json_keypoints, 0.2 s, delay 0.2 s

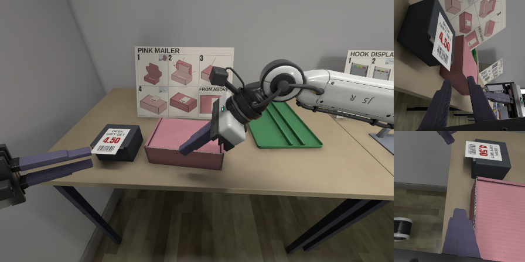R 438 30 123, 8 66 -74, 99 -12 0, 0. L 415 278 114, 59 -76 -28, 12 -25 96, 30. Base. Head 0 40. Camera 155 0 422, 77 0 -64, 0 -100 0
{"right": {"points": [427.7, -49.7, 212.4, 427.7, 31.1, 123.1, 447.5, 28.6, 123.1]}, "left": {"points": [344.3, 369.0, 147.3, 418.6, 271.9, 138.3, 412.4, 284.6, 90.2]}, "base": [0.0, 0.0, 0.000], "head": [-0.001, 0.699]}

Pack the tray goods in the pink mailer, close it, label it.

{"right": {"points": [427.7, -49.6, 212.2, 427.6, 31.1, 122.9, 447.6, 28.7, 122.9]}, "left": {"points": [353.1, 381.4, 113.6, 436.5, 291.7, 110.4, 421.3, 293.3, 62.7]}, "base": [-0.1, 0.0, 0.000]}
